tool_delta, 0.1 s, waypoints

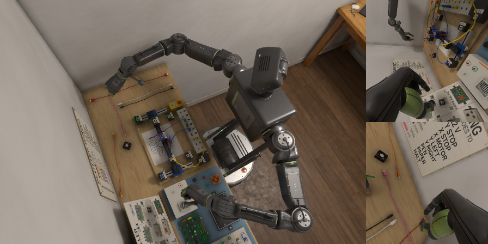R -335 1246 690, -26 95 20, -62 0 -78, 7, tips 15 31 124, 15 62 126, 6 43 74, -10 40 66, -22 39 59. L 46 1179 115, -61 74 -28, 42 0 -91, 11, tips 15 -28 124, 15 -66 126, 6 -43 74, -10 -40 66, -21 -39 59. Base. Camera 1424, 3 92 38, 100 -3 0

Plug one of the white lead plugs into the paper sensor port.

R504496511511522546499t500500501i500501500m500500500r500500501l500500500 L500500500500499499501t500500500i500500499m500500500r500500500l501499499 B500500500
